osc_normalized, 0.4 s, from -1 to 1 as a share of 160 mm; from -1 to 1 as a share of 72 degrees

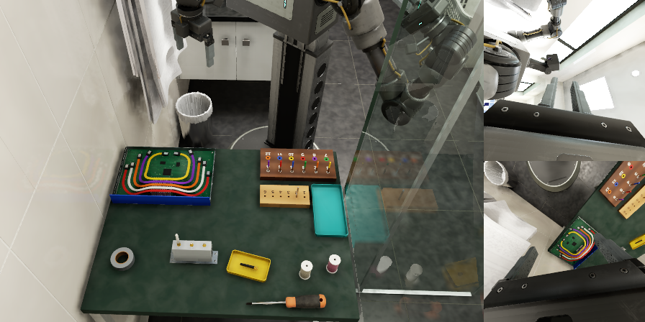R 456 7 351, 0 0 -100, 0 100 0, 110. L 138 399 558, 14 -86 49, 24 51 83, 26. Camera 1111 763 1077, -47 -42 -77, -66 75 0

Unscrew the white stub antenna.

[0.002, 0.027, 0.032, 0.000, 0.000, 0.000, -1.00, 0.180, 0.072, -0.354, -0.170, 0.133, 0.032, 0.52]
